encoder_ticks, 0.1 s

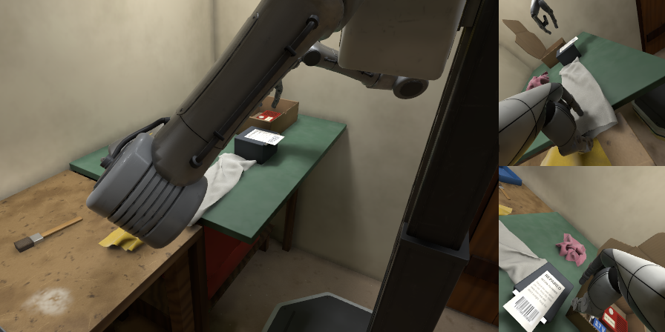R joints -10 35 -22 135 12 -76 28, 434 -282 973, -1 0 -100, 99 16 -1, 17, tips 15 28 134, 17 74 136, 7 47 80, -11 43 71. L joints 20 44 -54 102 68 -49 -45, 464 168 816, 0 0 -100, -8 100 0, 28, tips 13 -19 134, 16 -80 135, 7 -47 80, -11 -43 71. Torso joints 914. Base. Camera -27 700 1350, 41 -77 -50, -88 -48 3
1937,2447,1799,3585,2188,1186,2367,17,15,28,134,17,74,136,7,47,80,-11,43,71,2274,2547,1438,3213,2818,1486,1537,28,13,-19,134,16,-80,135,7,-47,80,-11,-43,71,914,0,0,2048

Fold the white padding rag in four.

1937,2447,1799,3585,2189,1186,2367,17,15,28,134,17,74,136,7,47,80,-11,43,71,2276,2536,1432,3212,2803,1484,1550,30,14,-19,134,16,-83,136,7,-47,80,-11,-44,70,914,0,0,2048
